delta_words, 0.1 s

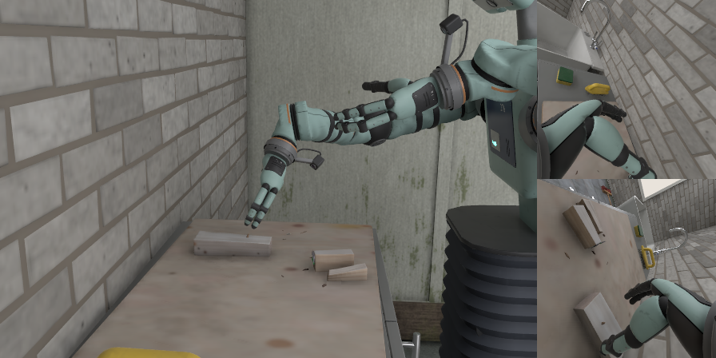R -24 318 1036, -44 90 5, -11 0 -99, 70, tips 13 -2 105, 18 80 105, 3 81 105. L 127 87 841, -81 10 58, 50 -42 76, 81, tips 13 10 103, 18 -89 104, 3 -89 105. Camera 411, 0 23 97, 100 0 0

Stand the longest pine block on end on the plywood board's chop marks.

R down 1 tipaway 0 open 1t500500500i500500500m500501500 L near 1
